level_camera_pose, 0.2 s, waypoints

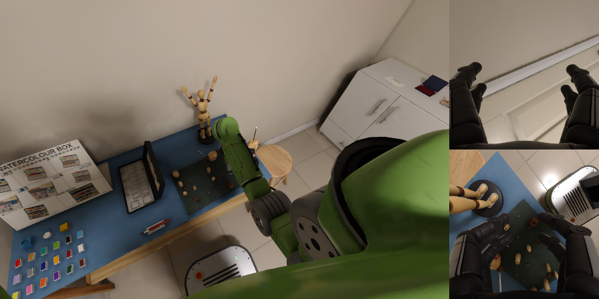R 60 730 401, 22 97 -5, -19 -1 -98, 40, tips 18 -28 147, 18 28 147, -18 28 146, -18 -28 147. L -600 -153 8, -89 46 -7, 46 86 -22, 125, tips 18 70 147, 18 -70 146, -18 -70 147, -18 70 147. Base. Head -23 56. Camera 1643, 0 83 56, 100 0 0
R515683350522597495481499402040t500500500i500500500m500500500r500500500 L350462252411546493546586478125t500500500i500500500m500500500r500500500 B500500500 E500500

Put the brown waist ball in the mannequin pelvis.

R513697346533594497491500400040 L350462252411546493546586478124
